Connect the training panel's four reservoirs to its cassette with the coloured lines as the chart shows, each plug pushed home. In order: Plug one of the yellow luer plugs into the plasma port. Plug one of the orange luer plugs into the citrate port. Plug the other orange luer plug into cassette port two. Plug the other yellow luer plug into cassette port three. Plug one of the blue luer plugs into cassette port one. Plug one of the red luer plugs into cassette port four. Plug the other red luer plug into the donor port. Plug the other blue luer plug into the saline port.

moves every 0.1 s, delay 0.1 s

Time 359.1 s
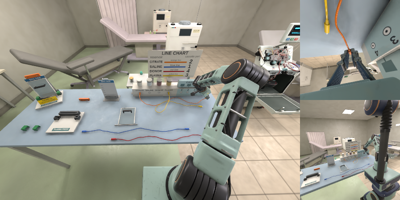C545 R620650413557577530454500589011e576539324

R479496497499483501500
R479497497499482500500
R479497497499482501500
R479498498499483501500
R479498498500483500500
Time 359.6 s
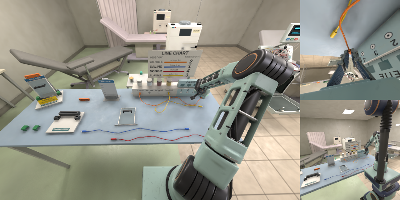C545 R610648411545578544430500571011e576531317

R479498498500482499500
R478498498500482500500
R479499499501483500500
R479500499501483500500
R478499501501482500500
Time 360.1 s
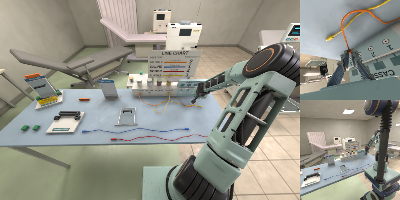C545 R597647410526577558409500542011e579527310

R478499503502482499500
R481500507502483499500
R484501511502483500500
R490502516502483500500
R495504518503485500500
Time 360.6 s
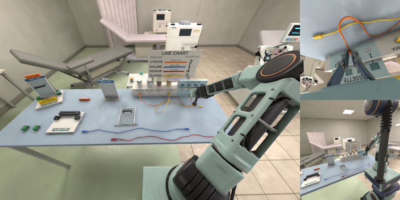C545 R586647414506575566400500509011e586531307

R499503514502491500500
R500501508501497500500
hold
R500500501
hold
